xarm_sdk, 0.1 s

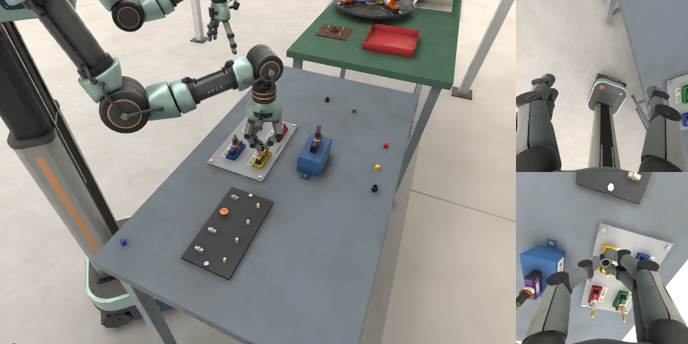R 476 -274 930, 0 0 -100, -89 46 0, 2, tips 0 -9 145, 12 11 146, -12 9 146. L 509 259 994, 0 0 -100, 31 -95 0, 126, tips 0 75 145, 12 -74 147, -12 -74 147. Base. Camera 231 -929 1512, 23 67 -70, 94 -33 0
right.set_servo_cartesian([476.2, -274.3, 929.8, 179.9, -0.1, -117.1])
right.set_gripper_position(16)
right.move_thumb(0.0, -9.2, 144.7)
right.move_index(11.5, 11.1, 146.3)
right.move_middle(-11.5, 9.4, 146.4)
left.set_servo_cartesian([509.3, 258.6, 993.9, 180.0, -0.2, 18.3])
left.set_gripper_position(850)
left.move_thumb(0.0, 75.1, 145.5)
left.move_index(11.5, -74.1, 146.5)
left.move_middle(-11.5, -74.1, 146.5)
base.move(0.0, 0.0, 0.0)

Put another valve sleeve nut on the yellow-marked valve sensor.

right.set_servo_cartesian([488.0, -237.5, 936.9, 179.9, -0.2, -104.1])
right.set_gripper_position(0)
right.move_thumb(0.0, -2.6, 141.8)
right.move_index(11.5, 5.4, 144.3)
right.move_middle(-11.5, 3.8, 144.6)
left.set_servo_cartesian([509.0, 258.7, 994.0, 180.0, -0.1, 18.3])
